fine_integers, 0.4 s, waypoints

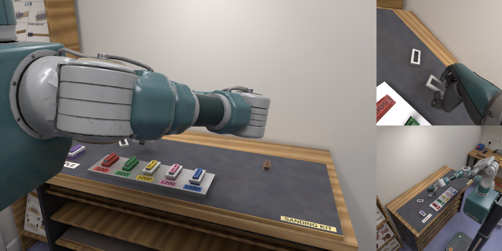R 533 14 65, 1 -1 -100, 98 22 1, 16, tips 17 25 107, 18 67 108, 6 44 64, -10 41 57, -22 41 52. Base. Camera -244 -396 456, 89 29 -36, 32 -95 1
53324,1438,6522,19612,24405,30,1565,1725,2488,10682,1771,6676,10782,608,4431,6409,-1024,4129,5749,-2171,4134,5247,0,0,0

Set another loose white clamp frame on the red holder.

49335,4071,6543,12669,28695,31,65,1682,2656,10558,1832,6171,10619,610,4440,6411,-1042,4146,5739,-2107,4052,5294,1,14,-1
